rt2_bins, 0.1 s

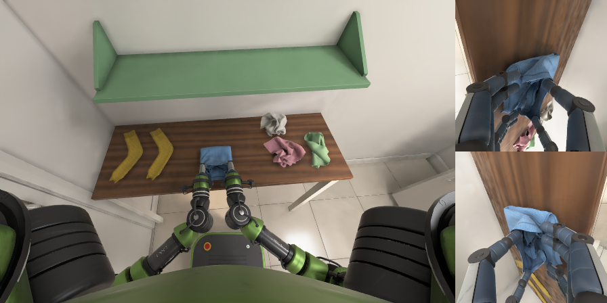R 422 -4 854, 73 13 -67, -67 1 -74, 31, tips 0 -24 145, 12 23 146, -12 23 146. L 412 97 855, 74 0 -67, 66 12 74, 35, tips 0 26 145, 12 -25 146, -12 -26 146. Base. Camera 99 0 1542, 52 0 -85, 0 -100 0

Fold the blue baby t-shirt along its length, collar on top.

0 126 128 128 128 128 128 187 128 126 128 128 130 128 128 130 128 126 128 128 128 128 128 185 128 128 128 128 128 128 128 128 128 128 128 128
